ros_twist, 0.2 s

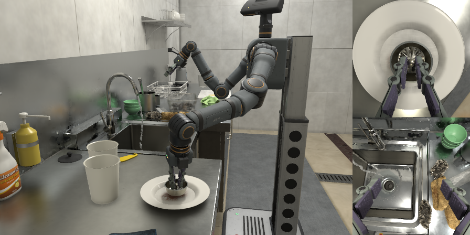R 608 -207 1121, 67 4 -75, 3 -100 -2, 106. L 373 664 854, 14 -26 -95, -87 -50 1, 15. Camera 187 1536 1320, 20 -95 -26, -98 -20 -1

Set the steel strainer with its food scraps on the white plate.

right_twist: {linear: {x: 0.000, y: 0.000, z: 0.000}, angular: {x: 0.00, y: 0.00, z: 0.00}}
right_gripper: {position: 0.106}
left_twist: {linear: {x: 0.000, y: -0.002, z: -0.030}, angular: {x: 0.00, y: 0.00, z: 0.00}}
left_gripper: {position: 0.000}
